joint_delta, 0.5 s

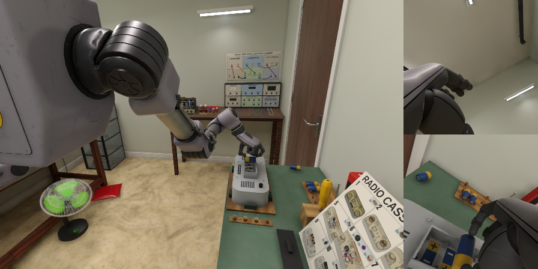R joints 37 8 51 -31 -91 94, 574 -452 143, 0 0 -100, -15 -99 0, 26, tips 15 18 109, 23 74 110, 5 45 63, -12 43 56, -28 40 52. L joints -52 10 140 10 30 0, 311 270 381, 98 -14 -16, -17 -4 -98, 96, tips 15 12 123, 26 -105 124, 5 -106 125, -16 -106 122, -40 -102 103. Torso joints 587. Base. Camera -303 -409 590, 91 20 -35, 19 -98 -4

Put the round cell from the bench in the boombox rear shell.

R510499465503520517485t501507499i499493498m500500500r500500500l500500500 L500500500499500500500i500500500m500500500 B500500500
